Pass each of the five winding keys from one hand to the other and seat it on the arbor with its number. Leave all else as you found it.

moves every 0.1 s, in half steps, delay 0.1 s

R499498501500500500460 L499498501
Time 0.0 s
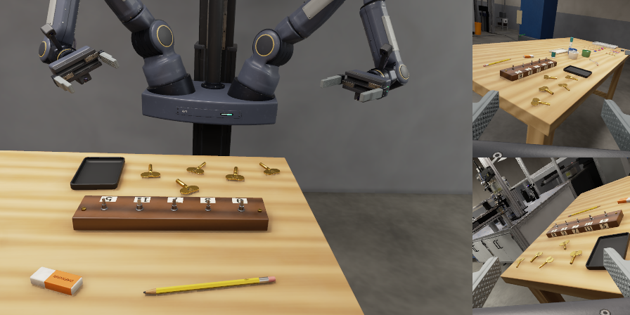C524 R419551463569507428432540439110e388475536 L568552471422507438438495578110e589481541

R510502493502500504460
R525510480503498508460
R543518464506496514500
R560524446510496521460
R569528439512496525470
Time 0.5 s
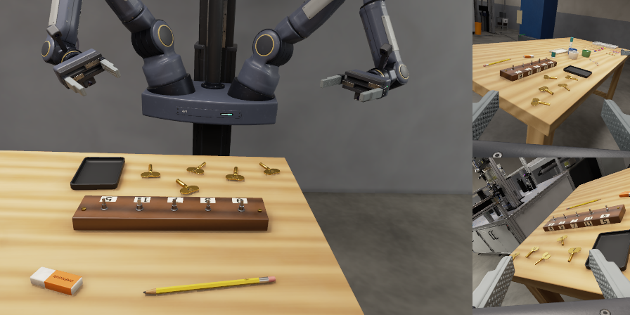C524 R426554456569515429430537439073e389475534 L568551471422507438438495578110e588481541

R572530436512496528500
R571530438512496528500
R572530436512496528500
R571528438512496525500
R569528436513496527500
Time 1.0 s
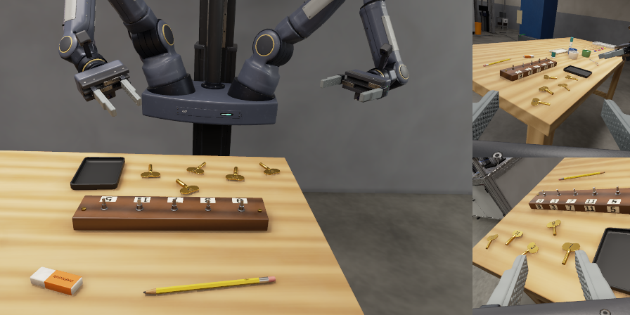C524 R446563438565540436425526439050e398476524 L568552471422507438438495578110e588481541

R571530435512496528500
R571530435511498527500
R571530435512498528500
R568528435512496528500
R568528435511496527500
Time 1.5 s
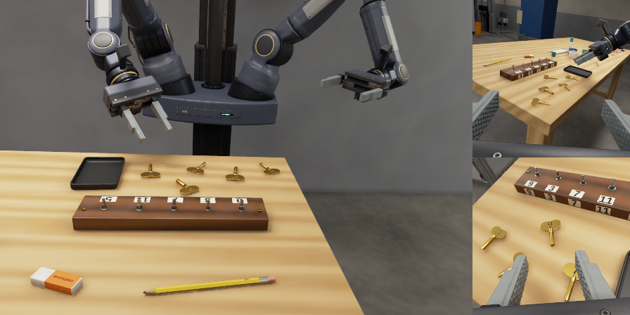C524 R465571420555562444422514439050e416480509 L568552471422507438438495578110e588481541

R568530435512496528500
R562534441512496525500
R551542449510496524500
R535544464508498521500
R521536478506498514500
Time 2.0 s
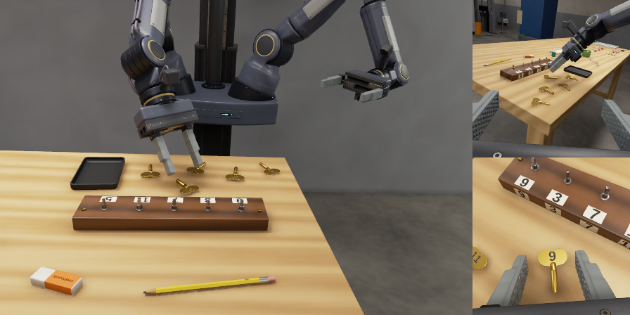C524 R481581404541579454423503436050e449493499 L568552471422507438438495578110e588481541

R510522490503500508500
hold
hold
hold
hold
hold
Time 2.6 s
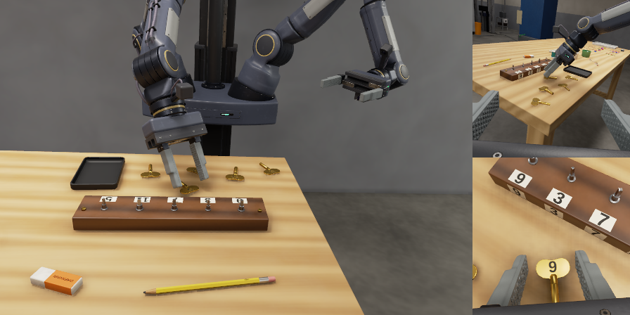C524 R484585402536582456423500436050e457500496 L568552471422507438438495578110e588481542

hold
R494498503
hold
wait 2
R499504501
R500512500501498499500
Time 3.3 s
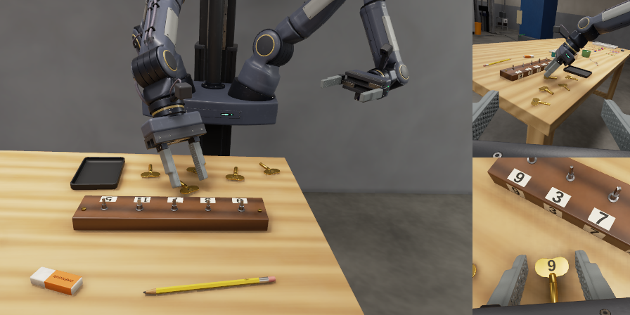C524 R483585402536582456423500436050e456499496 L568552471422507438438495578110e588481541

R500516500
R500514500
hold
R499500501
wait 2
R499498501500500500460
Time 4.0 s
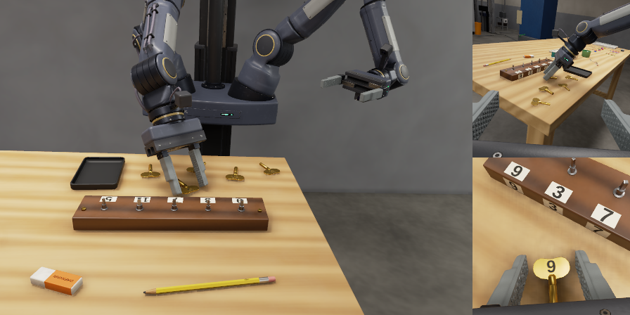C524 R483589401537582457424501435050e456502495 L568552471422507438438495578110e588481541

R499498501500500500460
R497498503499500499460
hold
R499498501500500500460
R499498501500500500490
R500494503499500499490
R497474506497498494490
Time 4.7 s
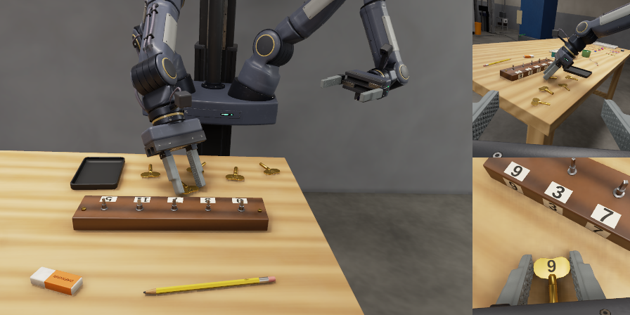C524 R483589401537582457424500435038e456502495 L568552471422507438438495578110e588481541

R497454509494494489500
R499448516491490480500
R505454518488486472500 L494498500500500500460
R509460520485486469500e421482499 L480500489501502501460
R510464521484484468500e419492498 L458504477504506501460
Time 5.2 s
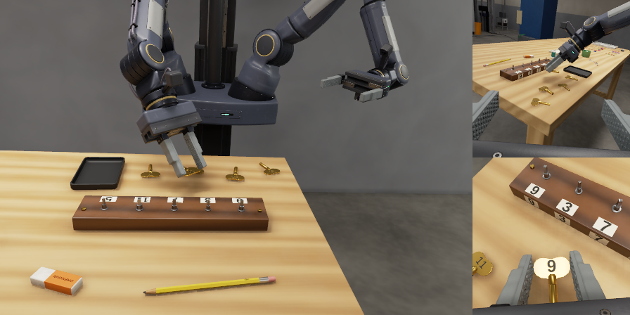C524 R484579404551573454429506430038e444494497 L568552471422507438438495578110e588481541

R510466521484484468500 L437506462506510503460
R508466521485484469500 L424506452506512503460
R509466522484484468500 L412508444509514503460
R510464524484484468500 L411508445509512503460
R508464524484484468500 L408508445509512503469
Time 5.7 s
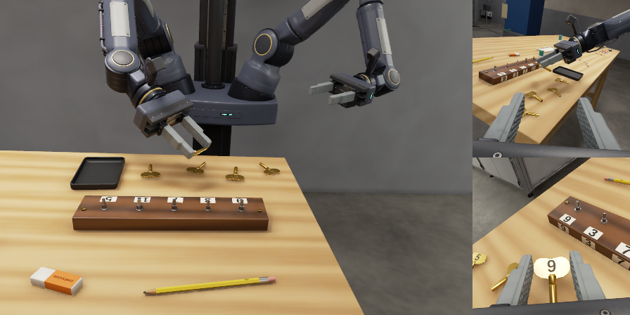C524 R487570409575548454442513419038e424495496 L551554460416508446446489583049e587484533

R508466524485486469500 L413508447509512503500
R508466524485486469500 L411508445509514505500
R508464524484484468500 L410508444509514505500
R506464525484484468500 L414508445509512503500
R506466525485484469500 L414508445509512503500
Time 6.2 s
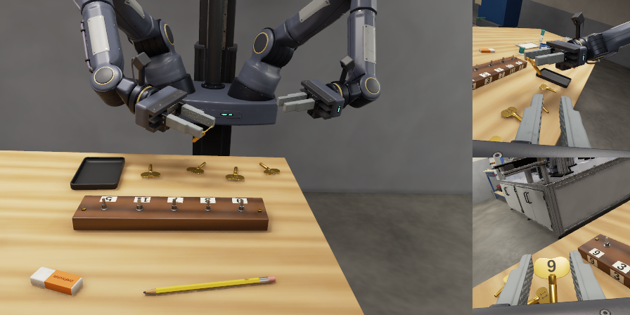C524 R490561415591516461458515410038e411502494 L526556445409508459458479588018e582490518

R506466525485486469500 L411508445507512504500
R506470522487486473500 L413508447507512504500
R502476518490490479500 L415508447509512503500
R502482513493494485500 L424506452509512503500
R500490508 L444504466506508503500
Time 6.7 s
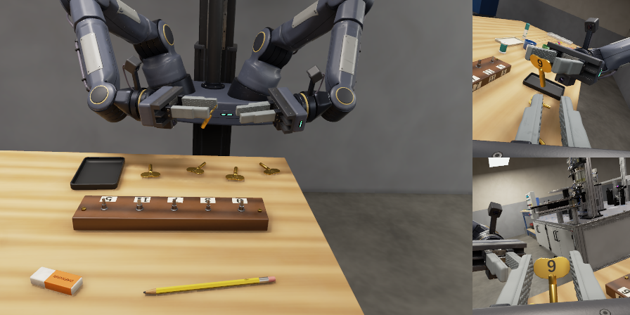C524 R491553421595488472473512404038e406510492 L502559430405508471470471591018e572500502

R500496506499498499500 L461502477503504503500
R500498503 L481500491500502500500
hold
L501498501
hold
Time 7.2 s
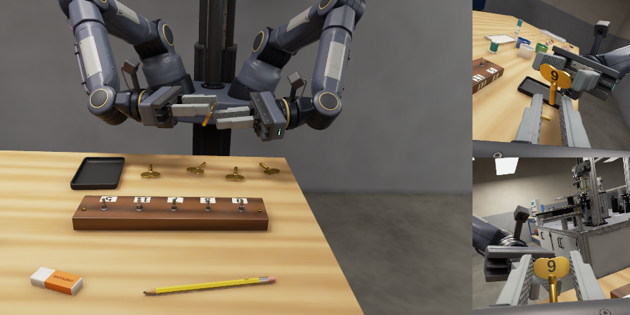C524 R491552421595485474475511404038e406511491 L493560424403508476475468591018e566505496

hold
hold
R501498501 L500496503
R503498503
hold
L500498503
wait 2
L487500499501500501500
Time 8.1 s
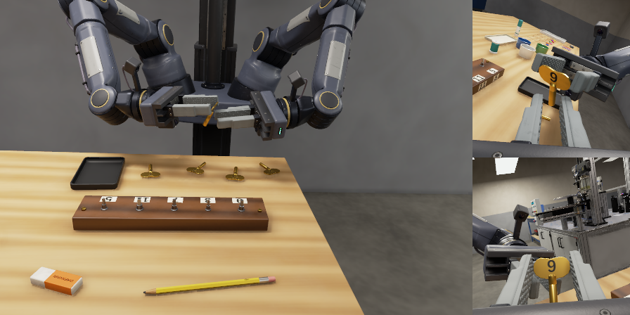C524 R492552421595485474475511404038e406511491 L493560424403508476475468591018e566504497

L474500498501502501500
L472500498501502501500
L477500498503502500500
L487500499
L496498502
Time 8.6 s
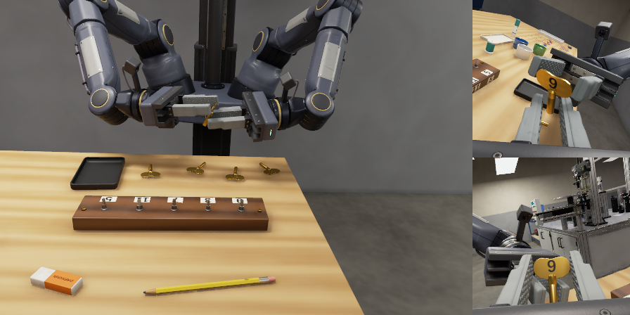C524 R492552421595485474475511404038e406511491 L488560423403508477476466591018e563506495

hold
hold
L500498503500500500482
hold
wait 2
R501498501500500500512 L499498501
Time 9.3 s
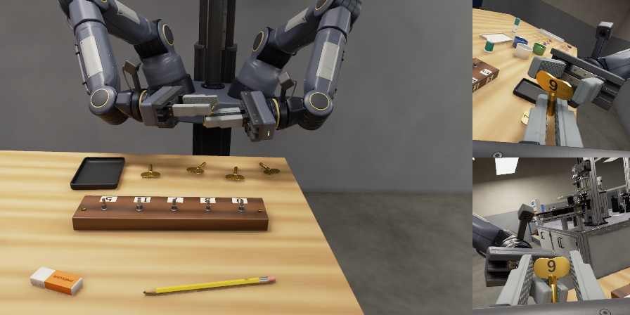C524 R492552421595485474475511404038e406511491 L487560423403508477476466591008e563506495

hold
R500498503
hold
hold
hold
R496500502 L503498500
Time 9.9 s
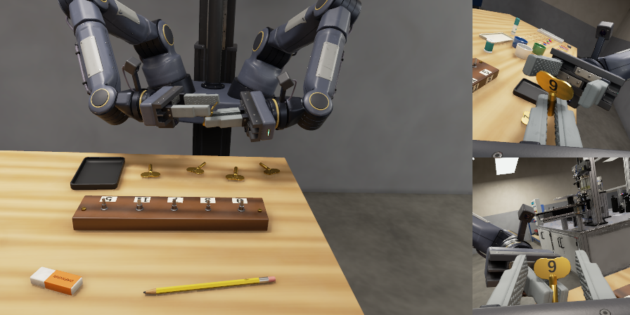C524 R492552421595485474475511404050e406511491 L487560423403508478476466591007e563506495

R479502508 L515498490497496497500
R459504514503500500463 L529500475497492494500
R455502512513504504500 L530506457497486486500
R462500508523510508500 L524514443497478480500
R472496506529512511500 L523516433494474478500
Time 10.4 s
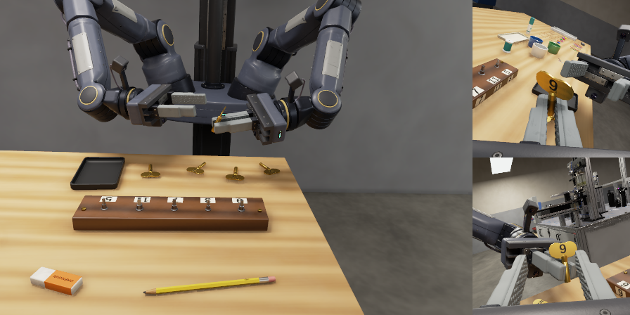C524 R484552423595489470473517405050e402509494 L492561416406514470467470589007e563506495

R480496503531512511500 L525516430494472478500
R484496502531514511500 L525516430495472476500
R484496502531514511500 L525518430494472475500
R484494502531512511500 L525518430494472475500
R484496502531512513500 L527520429495474476500
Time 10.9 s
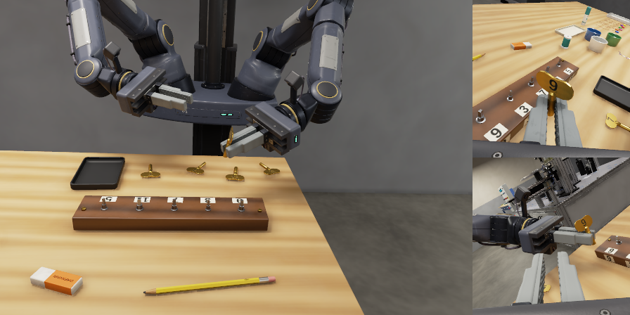C524 R479552424591508458459540418013e401496501 L499566396421531447441485579007e558505493

R486496503530512512500 L527526431495476479500
R487496505529512511500 L527532437495478482500
R490496504521508507500 L522530451495484487500
R492496503513506504500 L516522469497490492500
R497498503507502504500 L510512484498494496500
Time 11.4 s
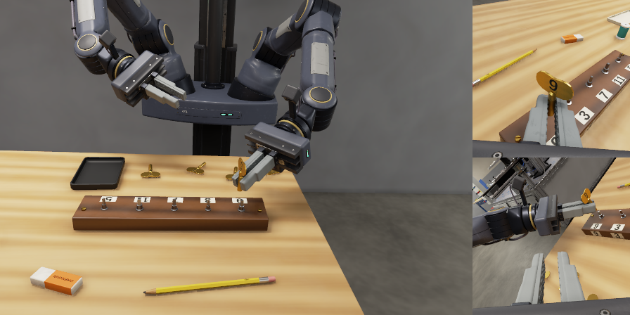C524 R475551424585526454448555434013e404486508 L505574380438540433426499567007e550511488

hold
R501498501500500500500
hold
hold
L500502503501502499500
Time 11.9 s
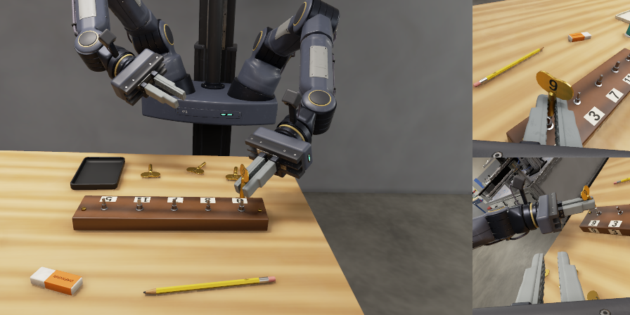C524 R475551424584528454447555436013e405485509 L506575378440540431425500566007e549513487

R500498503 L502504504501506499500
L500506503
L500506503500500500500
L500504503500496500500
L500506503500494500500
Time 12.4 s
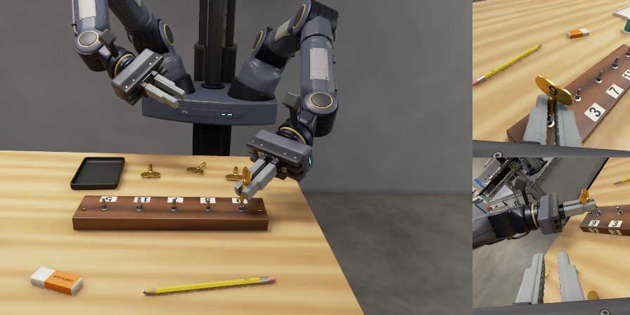C524 R475551424584528454447555436013e405485509 L506576378439541433426500567007e549514487

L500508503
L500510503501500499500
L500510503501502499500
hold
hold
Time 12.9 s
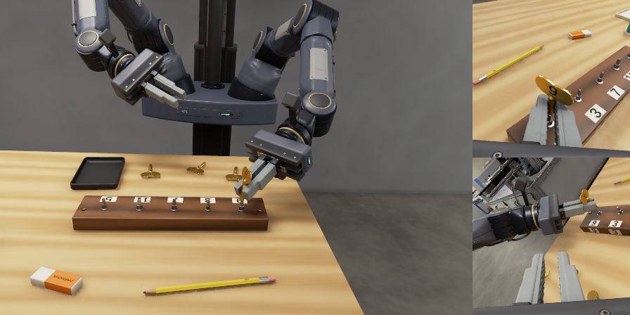C524 R475551424584528454447555436013e405485509 L506576378439540432425500566007e549514487

L500504503506500494500
L500498503511500491500
L500494503515502487500
L500490503514502486500
L500490503511500488500
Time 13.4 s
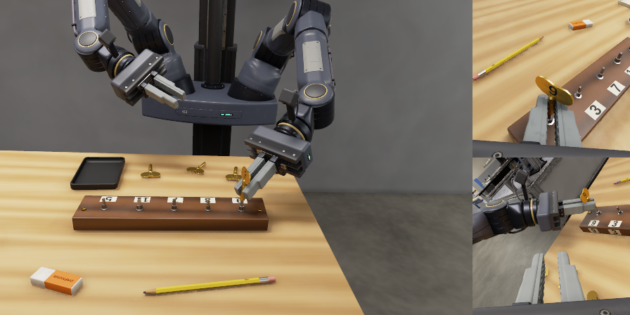C524 R475551424584528454447555436013e405485509 L506576378441549435426500567007e544512487

L500494503508498491500
L499498501504500496500
hold
hold
hold
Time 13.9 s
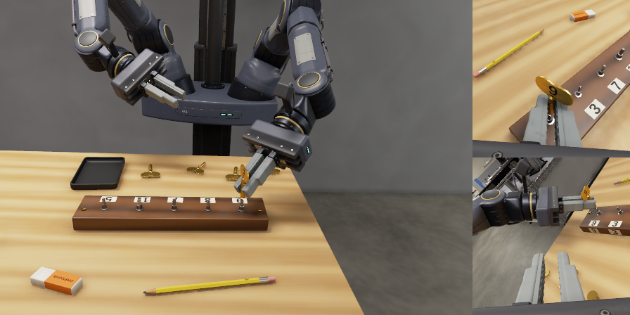C524 R475551424584528454447555436013e405485509 L506575378445557439426501567007e539511487

L499500504500504500500
L500504506501506501500
L502506504501504501500
L501506501
L500504500500494500500
L501504501500488500500
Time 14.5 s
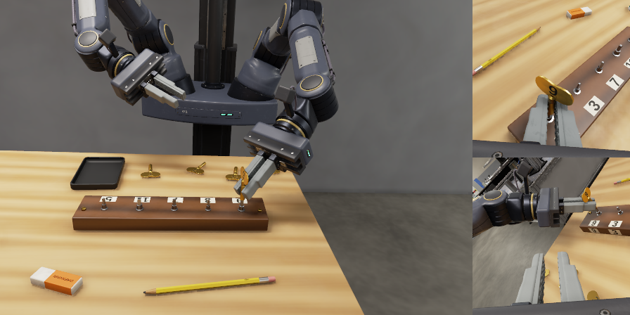C524 R475551424584528454447555436013e405485509 L506577378443557441428500569007e540513486

L500504503500494500500
L500504503500502500500
L502502504500504500500
hold
hold
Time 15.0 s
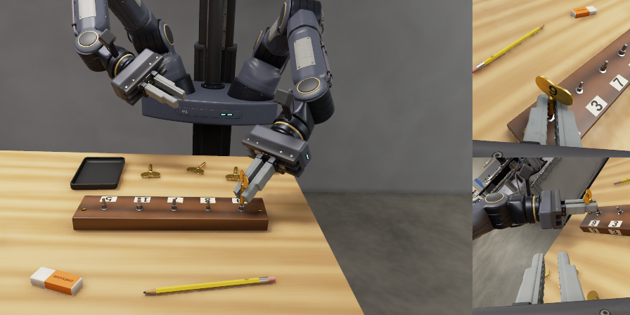C524 R475551424584528454447555436013e405485509 L506578378445557439426500567007e540512486

L500502503
L500508503
L500510503
L500508503
hold
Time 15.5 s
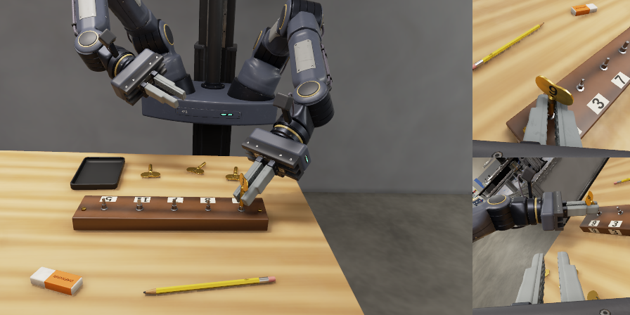C524 R475551424584528454447555436013e405485509 L506579378445557439426500567007e540513486

L500504503
hold
hold
L500504503500500500510
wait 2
L500504503501500499500
hold
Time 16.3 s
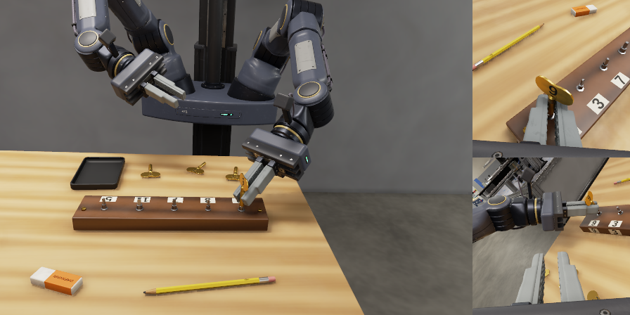C524 R475551424584528454447555436013e405485509 L506579378444556438426500567007e540513486

hold
L506488511
L519478524
L525470540501496499503
L520472560508488497500e504422537
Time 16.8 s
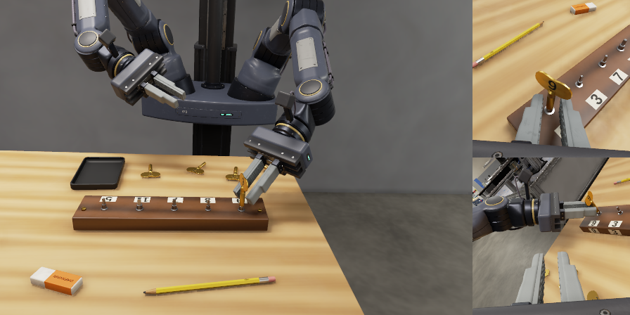C524 R475551424584528454447555436013e405485509 L508578380445557439426500567017e542510487

L507480573513480495500e485414544
L495492578515474493500e470420546
L488502579520470491500
L485502580521468492500
R499498501 L488502577518470493500
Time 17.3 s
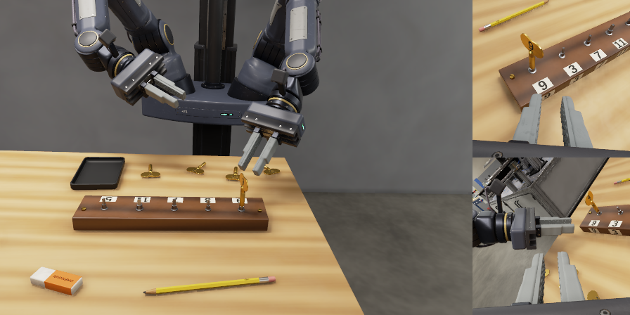C524 R475551424584528454447555436013e405485509 L509574399460566437414497551020e538488499

L488504577520470491500
L486504575520468491500
L483502578520468491500
L490512565518470493500
L493530545515472493500
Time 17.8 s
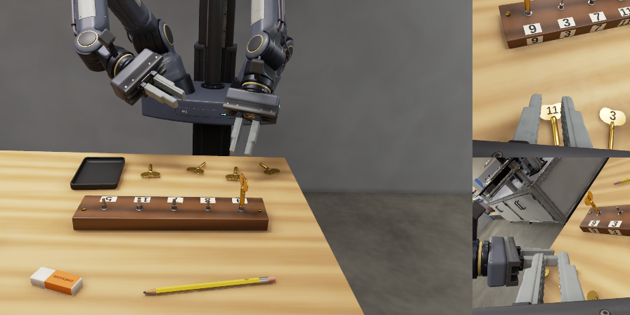C524 R475551424584528454447555436013e405485509 L506576420483579442403497524020e514477513

L496542524513478493500
L499542507510486496500
L501530499506492497500
R503498503
hold
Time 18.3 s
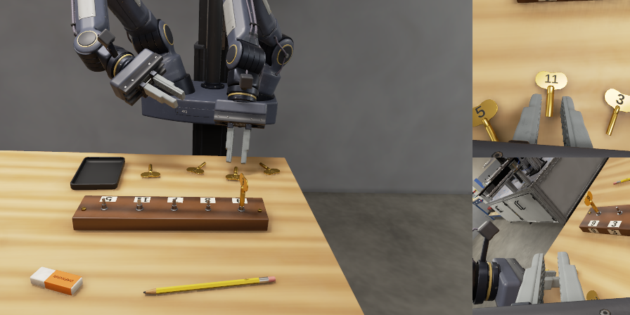C524 R475551424584528454447555436013e405485509 L505584426496586448400500507020e495484515

hold
L500500503
L501504501
L501512501
L501516501
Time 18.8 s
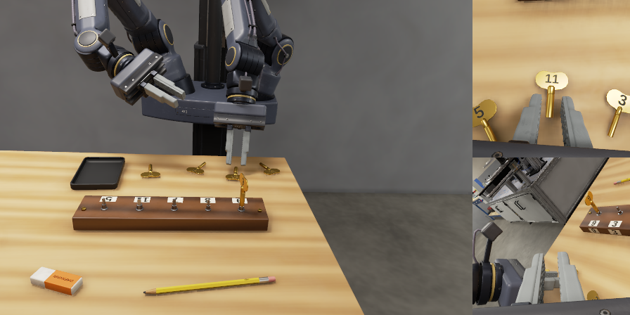C524 R475551424584528454447555436013e405485509 L505586425497586449400500506020e495485515

L501516501500500503500
L501510501
hold
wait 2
L501498501500500500480
hold
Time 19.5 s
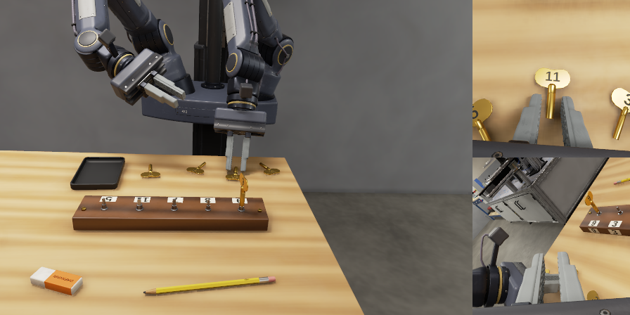C524 R475551424584528454447555436013e405485509 L505589425496586449400499506020e496486513

hold
hold
hold
hold
L502488504497502500500
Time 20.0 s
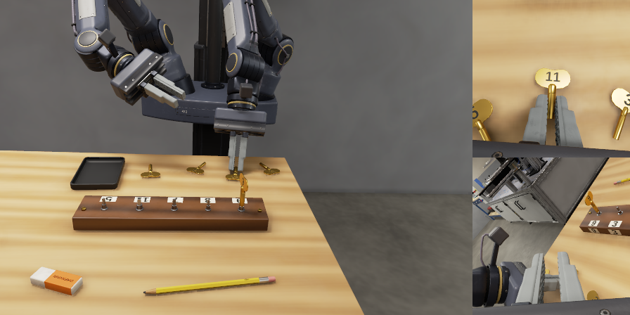C524 R475551424584528454447555436013e405485509 L505589425496586449400499506008e496486513

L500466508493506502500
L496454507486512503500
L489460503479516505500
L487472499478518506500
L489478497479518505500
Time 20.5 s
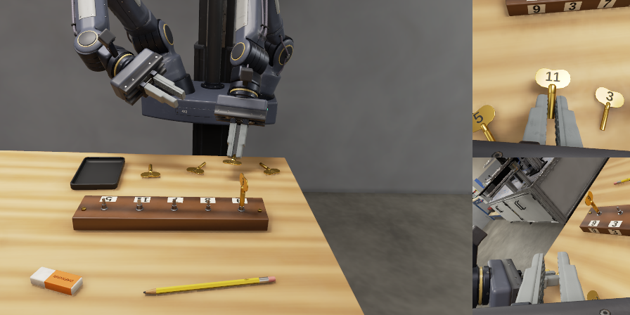C524 R475551424584528454447555436013e405485509 L503581426489579439401498516008e509477515

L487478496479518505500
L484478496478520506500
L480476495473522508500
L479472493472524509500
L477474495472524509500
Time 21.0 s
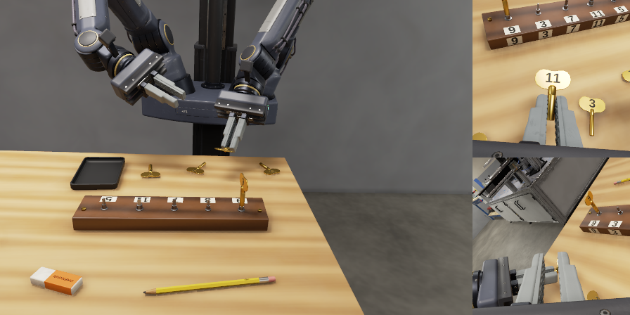C524 R475551424584528454447555436013e405485509 L500576425476566429405499532008e548480508

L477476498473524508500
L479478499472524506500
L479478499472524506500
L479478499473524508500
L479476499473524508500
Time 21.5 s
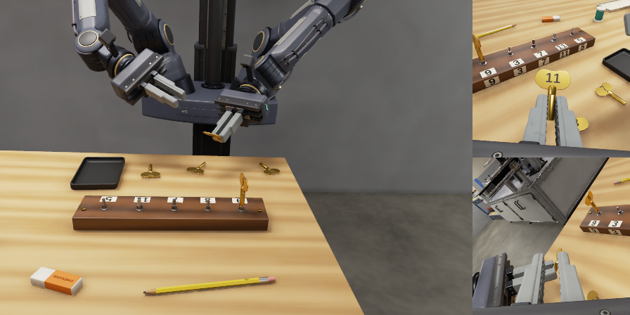C524 R475551424584528454447555436013e405485509 L494569424453542422416505553008e570495505

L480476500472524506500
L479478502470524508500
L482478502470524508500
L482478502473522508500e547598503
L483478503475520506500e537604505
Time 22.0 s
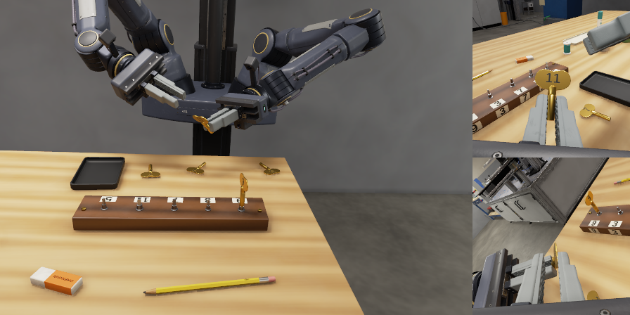C524 R475551424584528454447555436013e405485509 L489563423434518427428516568008e586517504

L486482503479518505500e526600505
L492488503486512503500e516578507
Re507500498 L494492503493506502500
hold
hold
